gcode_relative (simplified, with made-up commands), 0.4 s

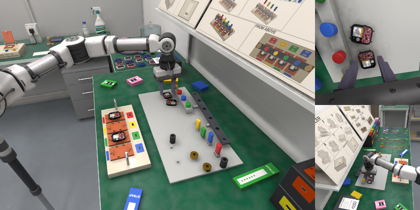R 857 129 38, 2 1 -100, -100 -1 -2, 45. Base. Camera 601 -566 506, 23 77 -59, 95 -30 -2

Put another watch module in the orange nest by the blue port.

G91 G1 X0.4 Y0.4 Z-11.2
